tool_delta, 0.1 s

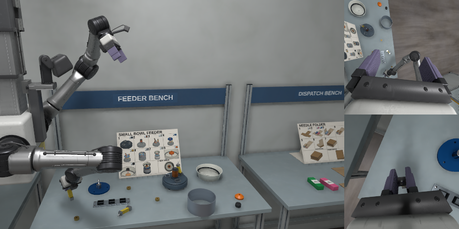R -539 794 1271, -45 76 47, 73 0 69, 20. L -238 119 1266, 56 80 -21, -8 -20 -98, 94. Base. Camera 922, 0 29 96, 100 -2 0

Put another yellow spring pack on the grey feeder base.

R503500497500500500480 L500500500 B500500500
